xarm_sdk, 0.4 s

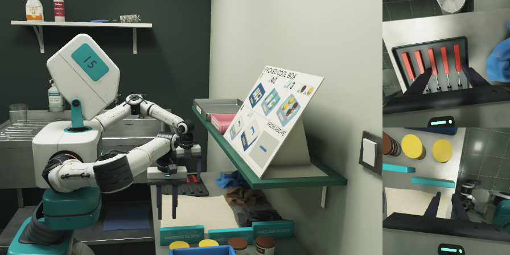R 379 -225 92, 0 0 -100, -100 4 0, 36. L 518 244 23, 4 0 -100, 100 3 4, 98. Base. Camera 280 -1344 673, 15 96 -24, 99 -15 1
right.set_servo_cartesian([379.5, -225.2, 92.0, 179.9, -0.1, -92.1])
right.set_gripper_position(239)
left.set_servo_cartesian([518.5, 244.2, 23.0, 177.8, -0.1, 91.5])
left.set_gripper_position(651)
base.move(0.0, 0.0, 0.0)

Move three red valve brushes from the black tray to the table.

right.set_servo_cartesian([379.4, -225.3, 91.9, 179.9, -0.1, -92.1])
left.set_servo_cartesian([518.4, 243.9, 21.9, 177.8, -0.1, 91.5])
left.set_gripper_position(618)
